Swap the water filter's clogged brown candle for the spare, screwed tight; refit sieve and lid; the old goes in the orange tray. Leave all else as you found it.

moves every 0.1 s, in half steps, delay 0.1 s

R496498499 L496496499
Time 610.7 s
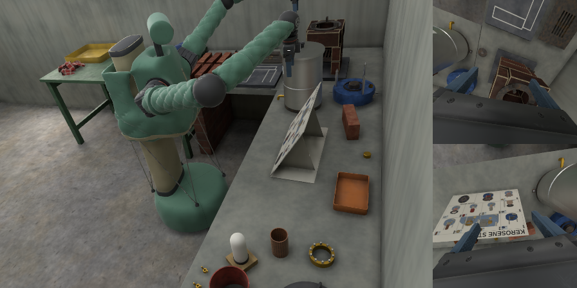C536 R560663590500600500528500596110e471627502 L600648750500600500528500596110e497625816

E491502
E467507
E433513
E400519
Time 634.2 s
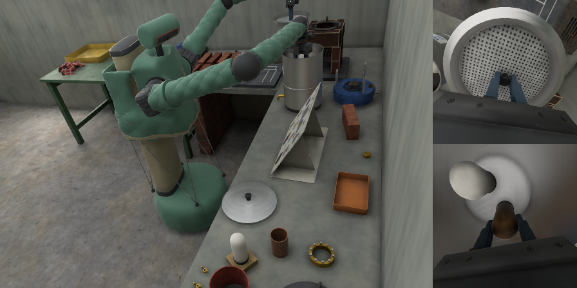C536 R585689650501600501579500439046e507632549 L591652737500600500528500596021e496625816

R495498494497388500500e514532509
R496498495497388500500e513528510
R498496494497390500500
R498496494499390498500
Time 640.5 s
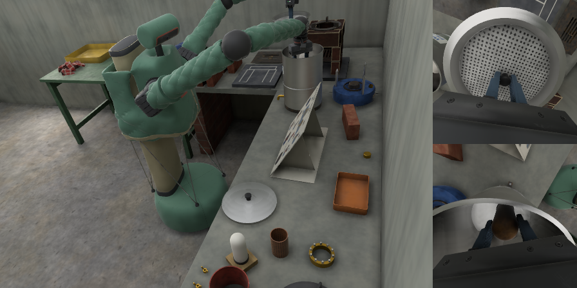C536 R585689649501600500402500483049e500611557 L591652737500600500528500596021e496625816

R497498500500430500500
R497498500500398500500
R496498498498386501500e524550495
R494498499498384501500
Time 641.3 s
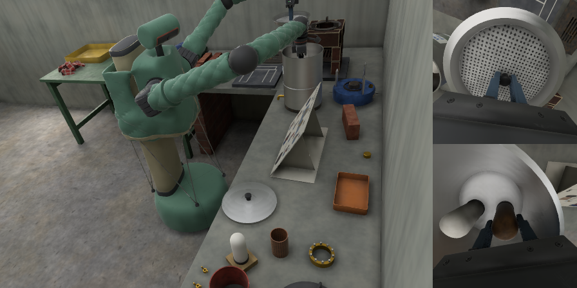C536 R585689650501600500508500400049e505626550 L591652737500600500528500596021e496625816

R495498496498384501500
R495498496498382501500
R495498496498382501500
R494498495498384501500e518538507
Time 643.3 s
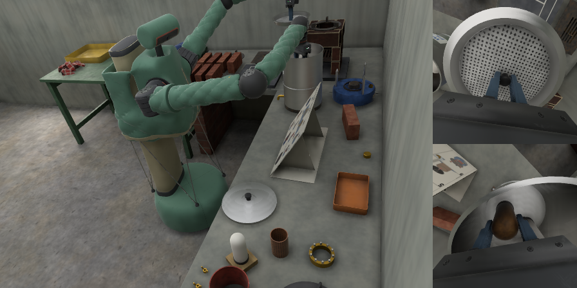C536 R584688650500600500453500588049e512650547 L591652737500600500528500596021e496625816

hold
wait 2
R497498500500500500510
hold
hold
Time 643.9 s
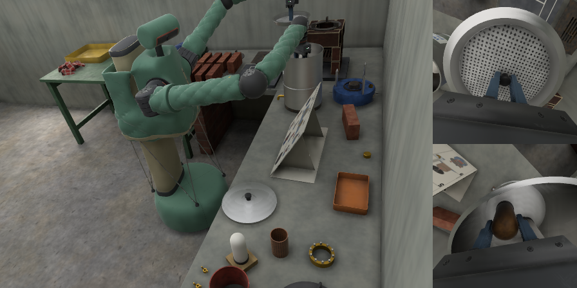C536 R584688650500600500453500588049e512650547 L591652737500600500528500596021e496625816

hold
R498496497500504500500
R498496497500538500500
R499496496500580497500
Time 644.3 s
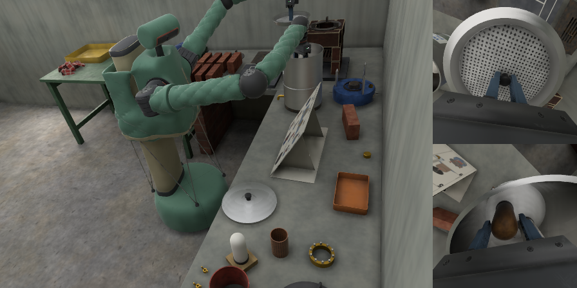C536 R585689650500600500462500593059e512650547 L591652737500600500528500596021e496625816

R499496498500606497500
R498496497500614500500
R497496500500614500500e502488513
R497498500500616500500
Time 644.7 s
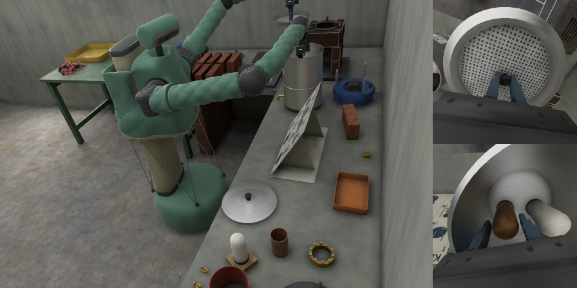C536 R585689649500600499541501591059e511646547 L591652737500600500528500596021e496625816

R497496500502614499500e501484512
R498496497502616499500
R498496497502614499500
R496498498500614500500
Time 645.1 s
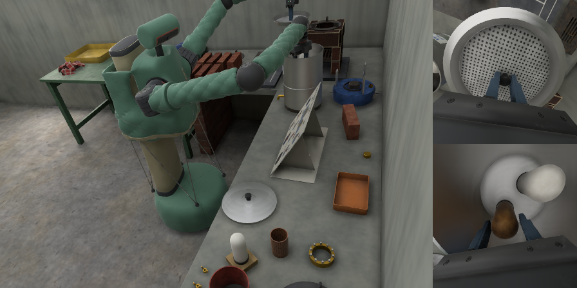C536 R585689649500600500591500541059e510642547 L591652737500600500528500596021e496625816

R497498500500616500500e500478517
R498496501502614499500
R497496500502614499500
R496496498500616500500
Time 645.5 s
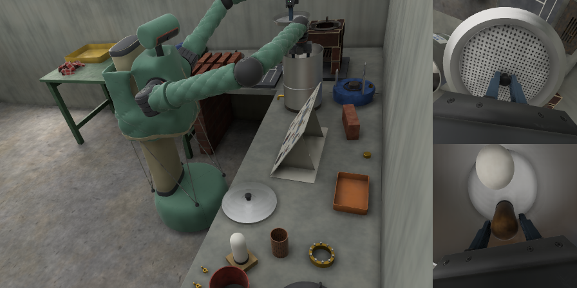C536 R585689650500600500587500451059e508635548 L591652737500600500528500596021e496625816

R496498498500616500500
R499496498500614500500e497474520
R499496498500616500500
R496496498500618500500
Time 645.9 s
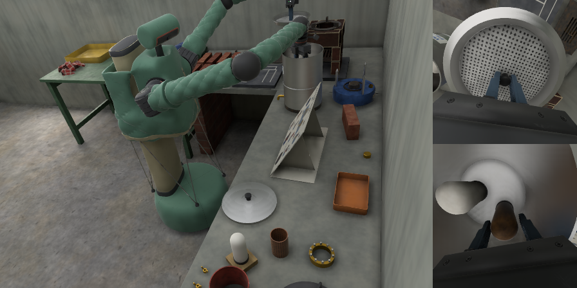C536 R585689649500600500532500405059e506631549 L591652737500600500528500596021e496625816

R496498498500616500500
R496496498499616498500
R497496500499616498500e496470528
R497496500502614499500
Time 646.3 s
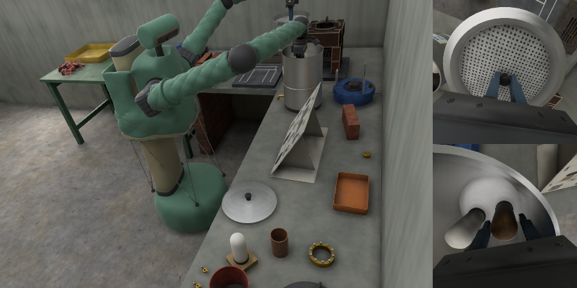C536 R585689649500600499450500414059e504623551 L591652737500600500528500596021e496625816

R497498500502614499500
R499496498500610500500
R499496498500578500500e502480529
R499496498500532500500
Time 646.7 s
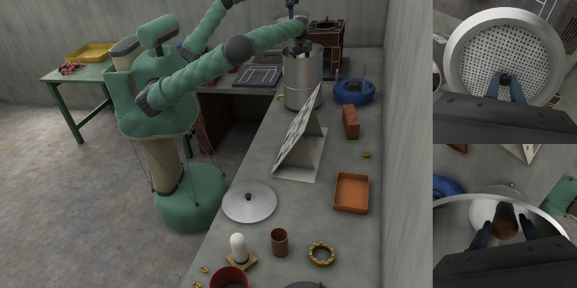C536 R585689650500600500403500475059e501615555 L591652737500600500528500596021e496625816

R496498498
R496498498500500500460
R496496498500500500460
R496496498500500500460
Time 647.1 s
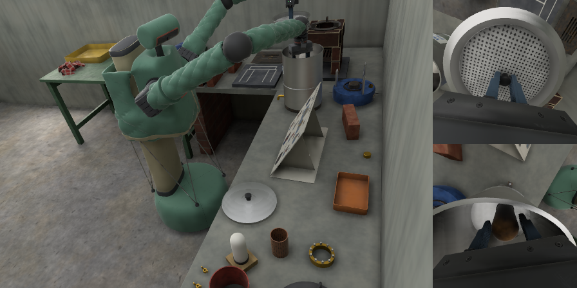C536 R585689649500600500402500482048e500613556 L591652737500600500528500596021e496625816

R497496500500500500490
R497496500500496500490
R497496500500462500490
R497496500500418500500
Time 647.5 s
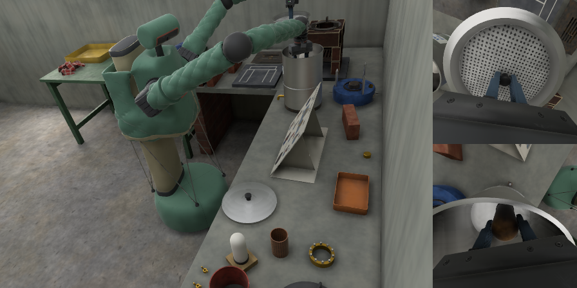C536 R585689649500600500402500479048e500613556 L591652737500600500528500596021e496625816

R497496500500392500500
R496496498500384500500
R496496498500384500500
R496496498500384500500e522548499
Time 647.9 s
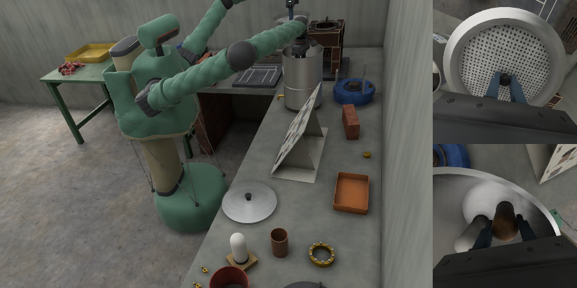C536 R585689650500600500444500417048e503620552 L591652737500600500528500596021e496625816

R496496498500382500500
R496496498500386500500
R496496498498386501500
R495496496498386501500e519540506
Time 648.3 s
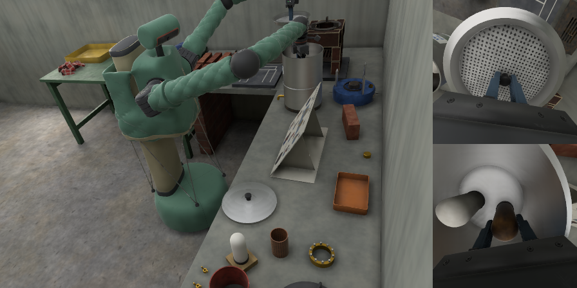C536 R585689650501600500535500406048e506630549 L591652737500600500528500596021e496625816

R495496496498384501500
R495496496498386501500
R495496496498384501500
R496496495498384501500
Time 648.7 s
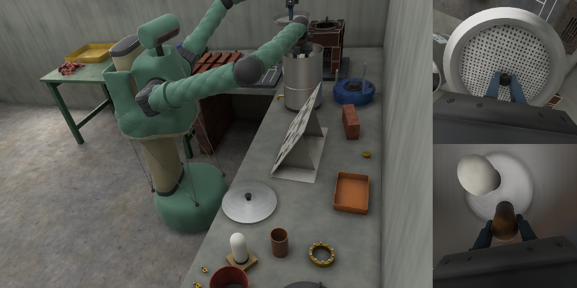C536 R585689650500600500588500453048e508635548 L591652737500600500528500596021e496625816

R496496495497384500500e514534509
R496496495499386498500
R496496495499382498500
R498496494499382498500e513528510
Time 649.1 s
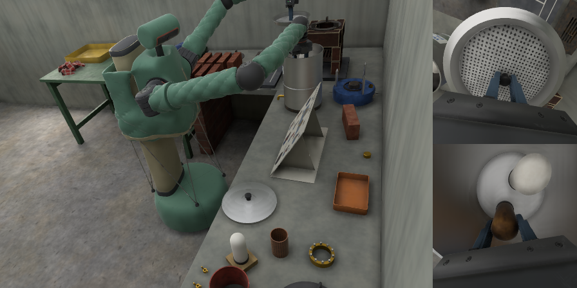C536 R585689650500600500594500534048e509641547 L591652737500600500528500596021e496625816

R498496494499384498500
R498496494499386498500
R499496496499384498500
R499496496499386498500
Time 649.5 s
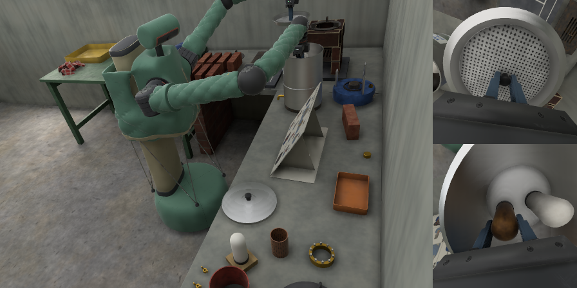C536 R584689650500600500536500593048e511646547 L591652737500600500528500596021e496625816

R499496496499386498500
R499496496499388498500e510518513
R499496496499422498500
R499496496499468498500
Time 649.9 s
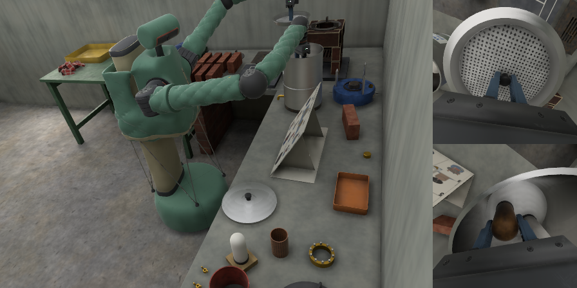C536 R584689650500600500455500590048e511650547 L591652737500600500528500596021e496625816

hold
hold
R496496498500500500500
hold
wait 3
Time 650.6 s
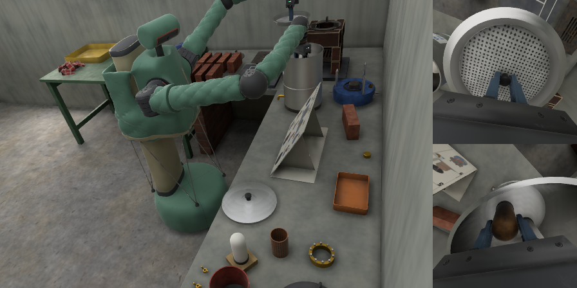C536 R584689650500600500452500588048e512650547 L591652737500600500528500596021e496625816

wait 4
R496496498500500500510
hold
hold
hold
R499498498500520500500
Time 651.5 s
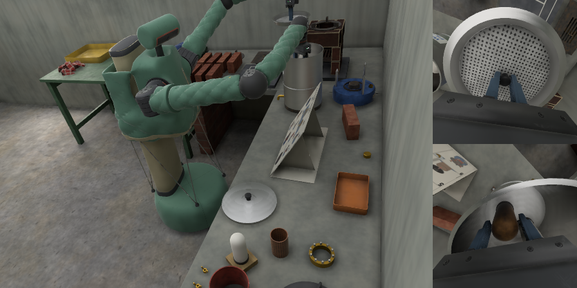C536 R584688649500600500452500588058e511650547 L591652737500600500528500596021e496625816

R502498499500560500500
R500498497499592498500
R499496498499608498500
R496496498502608499500
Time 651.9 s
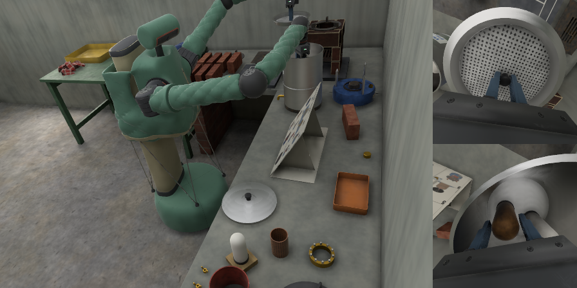C536 R585689649500600500488500599058e511649547 L591652737500600500528500596021e496625816

R496496498502610499500e501484512
R496498498500610500500
R497496500500610500500
R497498500502610499500
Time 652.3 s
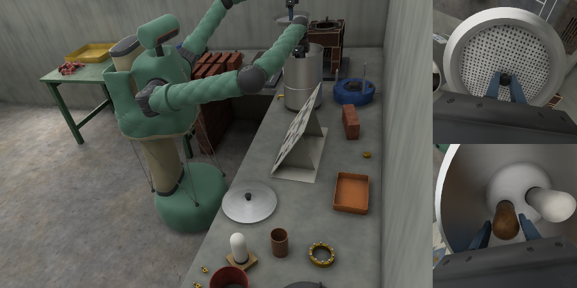C536 R585689649500600499562500578058e510644547 L591652737500600500528500596021e496625816

R499496498502610499500
R499496498502612499500e501482514
R497496500500610500500
R496496501500608500500
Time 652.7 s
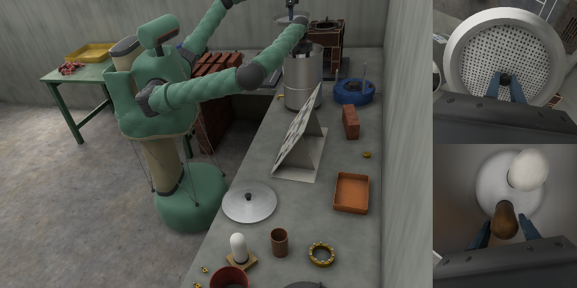C536 R585689649500600500600500500058e509638548 L591652737500600500528500596021e496625816

R496498498500610500500
R498496497502608499500
R498498497502608499500e499478516
R497496500500610500500
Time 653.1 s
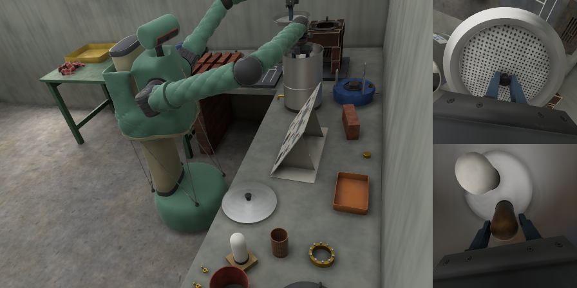C536 R585689649500600500576500435058e508635548 L591652737500600500528500596021e496625816

R497496500500612500500
R497496500500610500500
R498496497500612500500
R496498498500612500500
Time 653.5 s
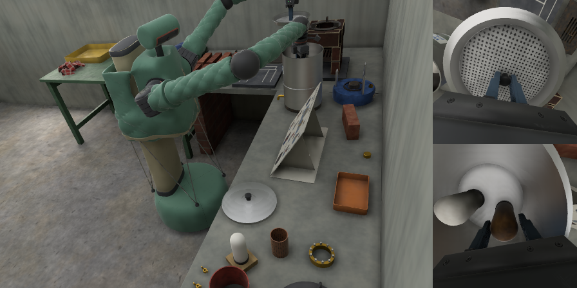C536 R585689649500600500508500400058e506628550 L591652737500600500528500596021e496625816

R497496500499608498500e498474524
R497496500499594498500
R497496500500550500500
R497498500500516500500
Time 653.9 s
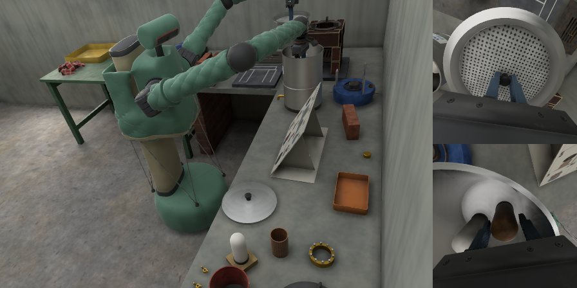C536 R585689649500600499436500423058e503621552 L591652737500600500528500596021e496625816

hold
R498496497500500500460
R496496498502500499460
R496496498502500499460
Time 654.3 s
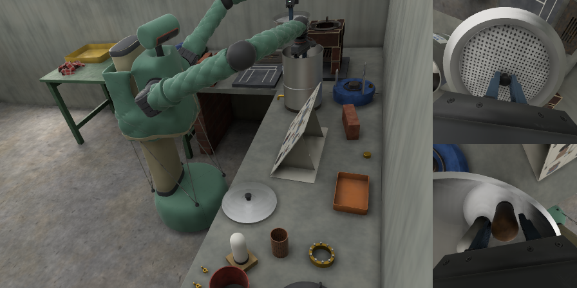C536 R585689649500600499431500428058e503620552 L591652737500600500528500596021e496625816

R497496500500498500460
R496496498500498500490
R496496498500500500490
R496496498500484500490
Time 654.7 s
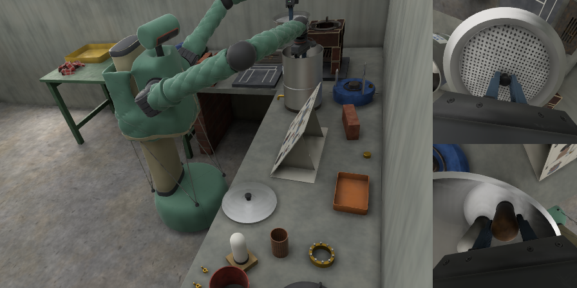C536 R585689650500600500431500428049e503621552 L591652737500600500528500596021e496625816

R496496498500442500500
R496496498498406501500e520540503
R496496498498392501500
R495496496498390501500
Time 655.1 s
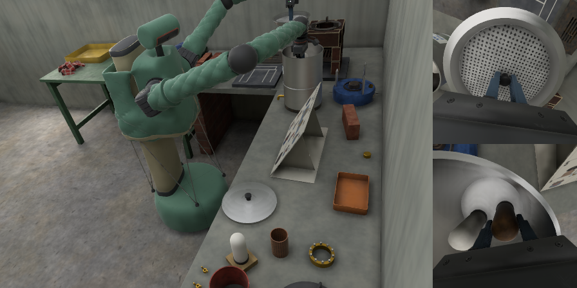C536 R585689650500600500471500404049e505626550 L591652737500600500528500596021e496625816

R495496496498392501500
R495496496498388501500e518542504
R495496496498388501500
R495496496498388501500
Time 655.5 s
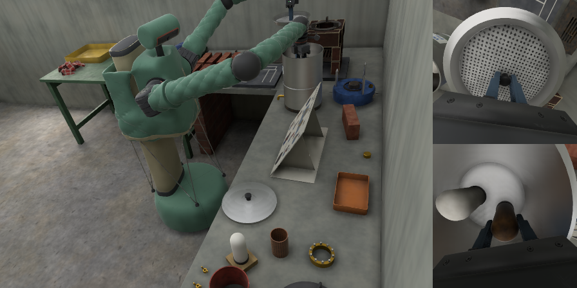C536 R585689650500600500538500408049e506631549 L591652737500600500528500596021e496625816

R496496495498390501500e516536508
R496496495500390500500
R496496495499388498500
R496496495499390498500
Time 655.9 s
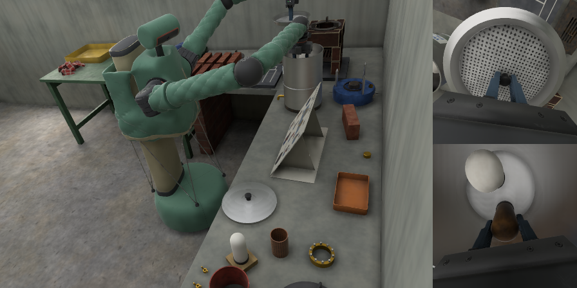C536 R585689650500600500593500464049e508637548 L591652737500600500528500596021e496625816

R496496495499388498500
R496496495499388498500e513528510
R498496494499388498500
R498496494499392498500
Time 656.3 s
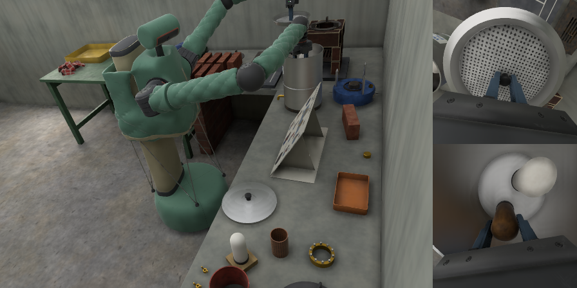C536 R585689650500600500587500550049e510644547 L591652737500600500528500596021e496625816

R498496494500388500500
R499496496500388500500
R499496496500388500500e510524510
R499496496500388500500
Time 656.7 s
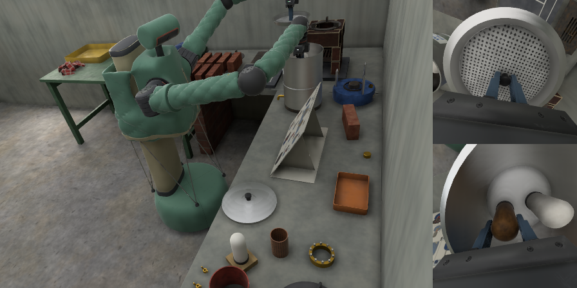C536 R584689650500600500534500594049e511647547 L591652737500600500528500596021e496625816

R498496497499390498500
R498496497499408498500
R499494498497446500500
R499492498497482500500
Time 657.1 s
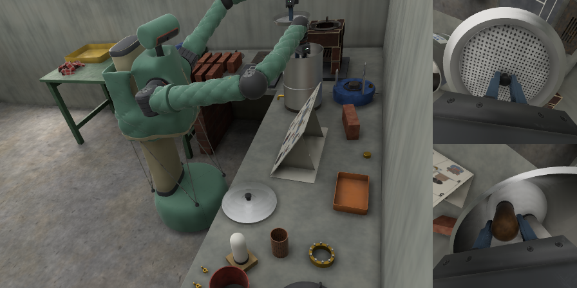C536 R585689649500600501460499592049e512651547 L591652737500600500528500596021e496625816

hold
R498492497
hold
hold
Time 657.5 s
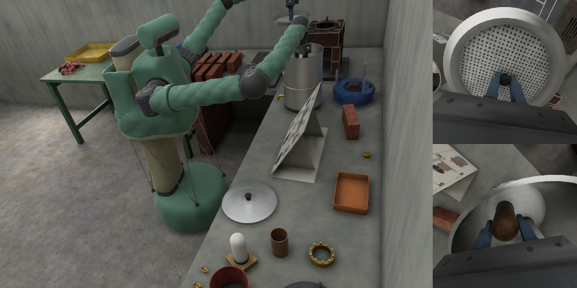C536 R585688650500600500452500588049e512651547 L591652737500600500528500596021e496625816

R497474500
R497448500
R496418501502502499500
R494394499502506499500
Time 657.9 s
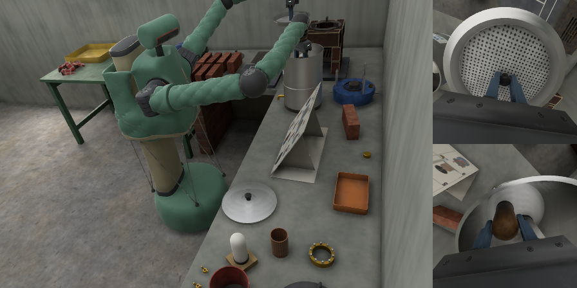C536 R585684649500600499453500588050e512648548 L591652737500600500528500596021e496625816

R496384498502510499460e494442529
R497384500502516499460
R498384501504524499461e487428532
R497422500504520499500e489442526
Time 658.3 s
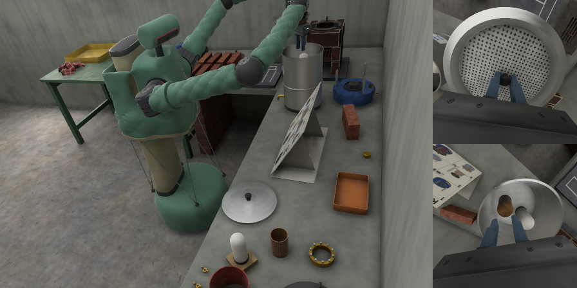C536 R585661649501600501459500591018e509636551 L591652737500600500528500596021e496625816

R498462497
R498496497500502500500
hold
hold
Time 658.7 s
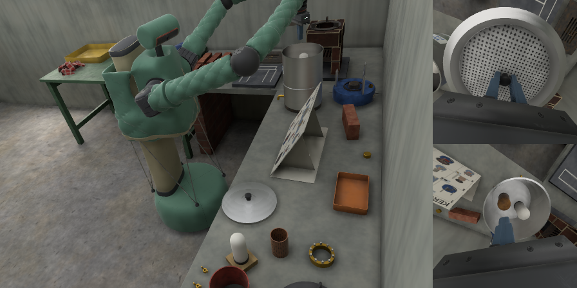C536 R585651650501600502468498595000e506627553 L591652737500600500528500596021e496625816

hold
R494512499500508500540
R494532499500516500540
R496546498500522500540
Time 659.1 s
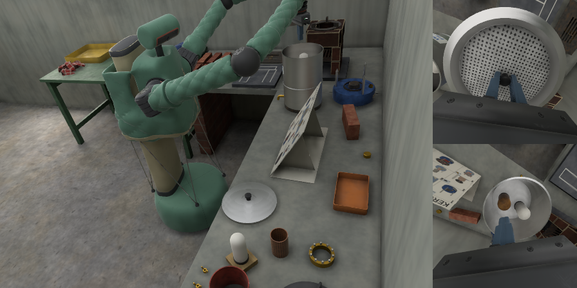C536 R585652650501600502470498595000e507628553 L591652737500600500528500596021e496625816

R496550498500526500540
R496550498498526501540
R496552501498528501526
R497552500500528500500
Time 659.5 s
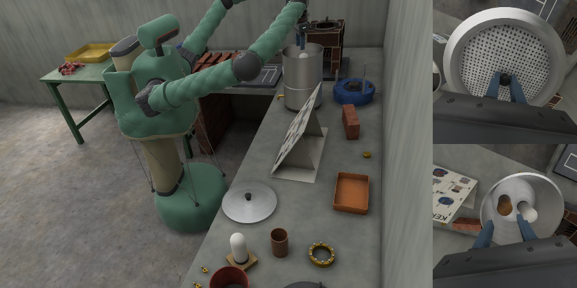C536 R584663650501600501487499599058e507632550 L591652737500600500528500596021e496625816

R496552498500528500500
R498550497500528500500e511524504
R496552498498528501500e510522507
R496550498500522500500e512526506
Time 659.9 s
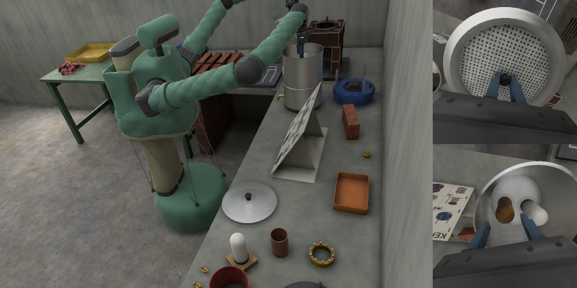C536 R584675650501600500508499600065e508636549 L591652737500600500528500596021e496625816

R497550500500514500500e512530506
R499544498
R497534500500502500500
R496518498
